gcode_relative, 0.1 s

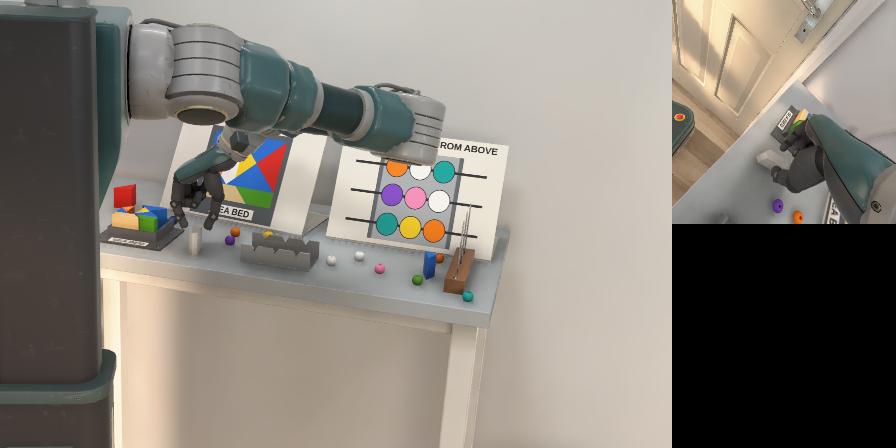R 479 -153 53, 0 0 -100, 20 98 0, 14, tips 15 26 124, 15 67 126, 6 44 74, -10 40 66, -22 39 59. Base. Camera -1081 -189 606, 94 -12 -33, -11 -99 6

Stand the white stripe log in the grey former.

G91 G1 X-0.3 Y0.2 Z-4.1 A0.0 B0.0 C0.0 S9.5
M100 (thumb) 0.1 1.3 0.0
M100 (index) 0.1 -4.3 0.1
